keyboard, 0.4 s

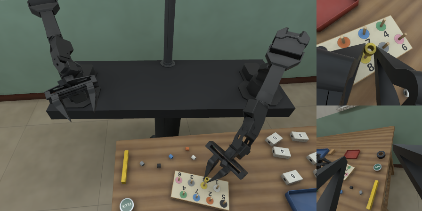R -221 419 358, 44 29 -85, -89 6 -45, 66. L 171 650 265, -57 70 -43, -60 0 80, 14. Camera 1525, 0 73 68, 100 0 0

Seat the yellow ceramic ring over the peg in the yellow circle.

L> a1 f7 x10
